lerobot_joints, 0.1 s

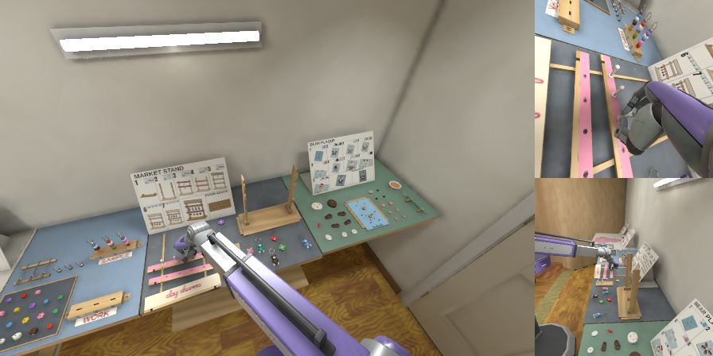R joints -46 76 132 18 -47 -32, 493 523 23, -5 -7 -100, 35 93 -8, 0, tips 18 38 104, 19 54 103, 7 33 75, -8 30 68, -17 31 61. Torso joints 689. Base. Camera 63 175 877, 74 2 -67, 2 -100 0
{"j1.pos": -45.9, "j2.pos": 75.8, "j3.pos": 132.2, "j4.pos": 17.5, "j5.pos": -46.9, "j6.pos": -32.1, "grip.pos": 0, "thumb_x.pos": 18.0, "thumb_y.pos": 37.9, "thumb_z.pos": 104.1, "index_x.pos": 19.5, "index_y.pos": 54.3, "index_z.pos": 103.1, "middle_x.pos": 7.0, "middle_y.pos": 33.4, "middle_z.pos": 75.5, "ring_x.pos": -7.8, "ring_y.pos": 29.9, "ring_z.pos": 67.8, "little_x.pos": -17.5, "little_y.pos": 31.2, "little_z.pos": 60.6, "t1.pos": 688.8, "forward.pos": 0.0, "left.pos": 0.0, "turn_left.pos": 0.0}

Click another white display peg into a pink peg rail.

{"j1.pos": -45.9, "j2.pos": 75.4, "j3.pos": 135.7, "j4.pos": 17.5, "j5.pos": -46.6, "j6.pos": -32.2, "grip.pos": 0, "thumb_x.pos": 18.5, "thumb_y.pos": 40.4, "thumb_z.pos": 102.6, "index_x.pos": 20.6, "index_y.pos": 50.7, "index_z.pos": 101.5, "middle_x.pos": 7.0, "middle_y.pos": 33.1, "middle_z.pos": 75.2, "ring_x.pos": -8.4, "ring_y.pos": 29.9, "ring_z.pos": 67.3, "little_x.pos": -16.9, "little_y.pos": 31.5, "little_z.pos": 61.3, "t1.pos": 688.8, "forward.pos": 0.0, "left.pos": 0.0, "turn_left.pos": 0.0}
